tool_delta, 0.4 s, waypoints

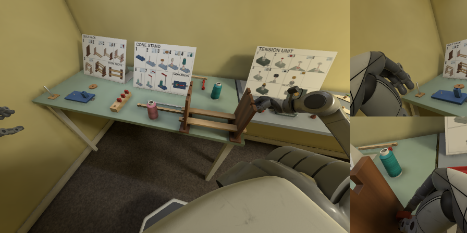R 347 415 425, -75 66 4, 25 22 94, 0, tips 17 39 134, 17 63 135, 7 49 67, -11 47 60. L -555 311 270, -7 73 68, 59 58 -56, 45, tips 14 -20 134, 25 -81 135, 7 -81 135, -11 -82 132. Base. Head -30 47. Camera 515, 0 73 68, 100 0 0

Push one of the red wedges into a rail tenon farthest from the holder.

R499499502494500493499t505529487i506470484m500500500r500499500 L500500500500500500501t500500500i500500500m500499500 B500500500
